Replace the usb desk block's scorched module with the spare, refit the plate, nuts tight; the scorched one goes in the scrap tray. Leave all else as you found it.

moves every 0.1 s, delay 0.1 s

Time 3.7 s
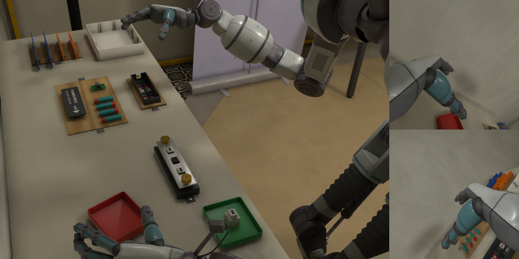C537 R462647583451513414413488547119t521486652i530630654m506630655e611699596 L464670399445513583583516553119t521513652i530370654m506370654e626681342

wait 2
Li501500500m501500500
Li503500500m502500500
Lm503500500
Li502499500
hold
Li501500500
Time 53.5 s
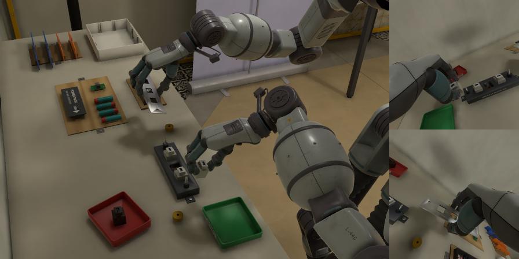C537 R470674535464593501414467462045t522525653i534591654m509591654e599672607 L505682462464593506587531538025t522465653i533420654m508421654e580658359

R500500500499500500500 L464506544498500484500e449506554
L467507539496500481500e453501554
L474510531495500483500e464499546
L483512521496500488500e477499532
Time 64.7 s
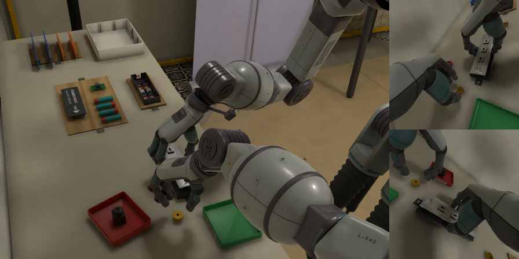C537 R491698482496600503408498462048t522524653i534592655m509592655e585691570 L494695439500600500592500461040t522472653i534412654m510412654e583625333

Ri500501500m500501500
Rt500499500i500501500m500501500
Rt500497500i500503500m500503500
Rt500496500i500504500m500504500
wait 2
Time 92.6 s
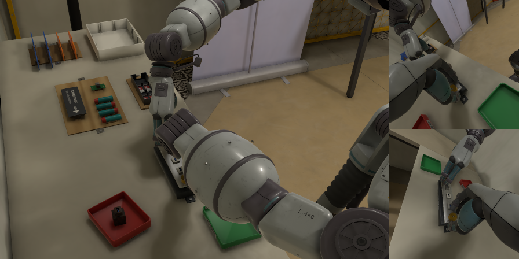C537 R483693503498600500503500400033t521531653i534585655m509585654e540629620 L502695463502600499516499401036t521470654i534415655m514411656e569632346

R498503498500459498500 L487501495500458503500m494507498e525521496
R497502498500458498500 L484502493499457503500m493507498
R497504499501457498500i500498500 L481503491499456503500t501498500m491508498
R496504498502454498500t500504500i500495500m501497500 L479504487498452503500t501495500i500503500m492508499
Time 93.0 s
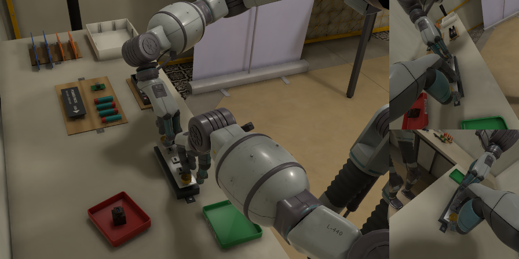C537 R484693503499600499560500420033t521531653i534584655m509585654e530633608 L504695466503600502565499424034t521469654i534416654m516414655e578642347

R496504496502450499500t500507500i500494500m501493500 L487505490499449502500t500494499i500505500m497505500
R500502497502455499500t500505500i500494499 L499505498498455501500t500495500m501498501
R502499501502465499500t500504500i500499500m500497501 L502500502498465502500t500501500i500503501
R501499502501480499500t500504500m500498501 L501499502498480502500t500501500i500504500e498516518
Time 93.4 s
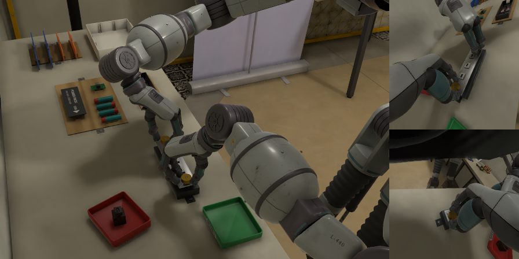C537 R482695502499600499596500473021t521536653i534579655m509578654e519635593 L498696461501600501598499481025t521465654i534421654m509419654e582658358

R500500500501495499500t502512497i499493498m499495498 L500500501499495501500t501496499i500501499m500502499
R500501500501512500500t504532488i497483494m499486493 L499500500499512500500t502474492i498510496m500512495
R501500500501526500500t508547476i496476490m498478488 L500501499499526500500t505457482i497518493m499521491
R501499500500533500500t509547476i496476490m498478489e517498525 L499499499500533501500t506453477i497521492m499520491e497470474
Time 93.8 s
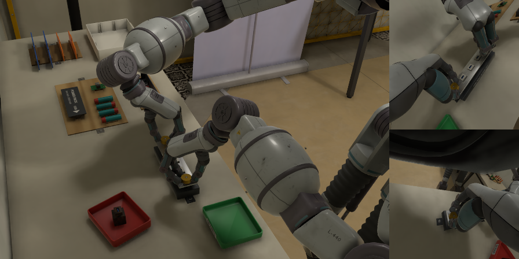C537 R482695502500600500596500471016t518539653i534576654m509576654e521636595 L499696462500600500598500479017t522461652i533425653m509423652e582655355

R501499500499534500500t512548475i496476490m498476488 L499499500500534500500t504452475i497523490m499520491
R501499500499524500500t514546477m500479490 L498498501501524500500
R502499500499510500500t517541481i497478492m503485493 L499498501t498454476i496524490m499517492
R501499499499503500500t519534485i498480493m504488494 L500498501501503500500t496454476i495523490m499515492
